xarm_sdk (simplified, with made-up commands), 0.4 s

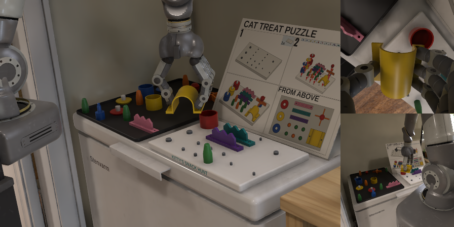R 419 -275 118, 1 1 -100, 36 -93 -1, 54, tips 0 -40 176, 30 38 178, 0 38 178, -30 38 178. Base. Camera -756 -1031 591, 77 53 -35, 54 -84 -9
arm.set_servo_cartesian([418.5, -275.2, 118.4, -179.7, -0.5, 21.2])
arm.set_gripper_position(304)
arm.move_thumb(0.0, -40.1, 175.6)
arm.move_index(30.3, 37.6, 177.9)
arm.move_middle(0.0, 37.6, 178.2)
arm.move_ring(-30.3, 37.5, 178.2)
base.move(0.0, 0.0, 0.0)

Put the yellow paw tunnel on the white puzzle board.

arm.set_servo_cartesian([364.2, -359.1, 118.0, -180.0, 0.1, 6.3])
arm.set_gripper_position(221)
arm.move_thumb(0.0, -35.3, 175.0)
arm.move_index(30.3, 35.3, 177.2)
arm.move_middle(0.0, 35.3, 177.5)
arm.move_ring(-30.3, 35.3, 177.5)
base.move(0.1, 0.0, 0.0)
